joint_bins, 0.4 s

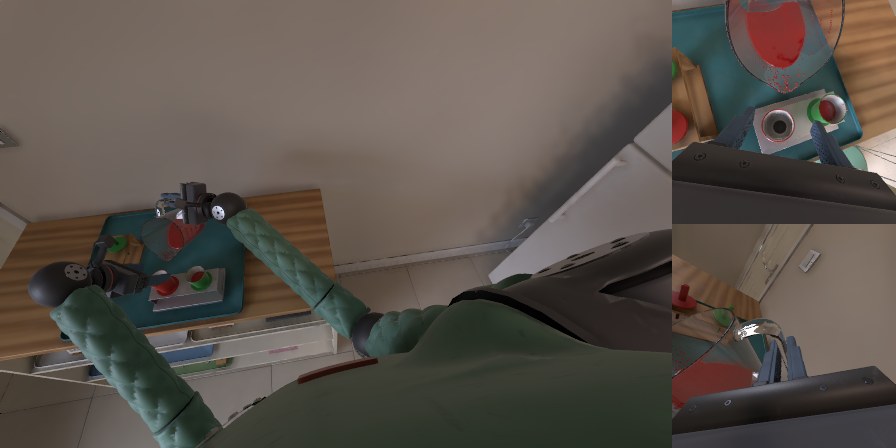R joints 14 -4 -28 97 41 -35 93, 789 203 222, 64 76 -14, 54 -32 78, 9. L joints 1 -4 19 122 26 -104 127, 621 293 142, 39 -38 -84, -69 -72 0, 78. Torso joints 915. Base. Camera 127 -27 824, 53 -24 -82, -41 -91 0

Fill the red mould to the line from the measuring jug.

128 128 128 128 128 128 128 0 128 128 128 128 128 128 128 182 128 128 128 128
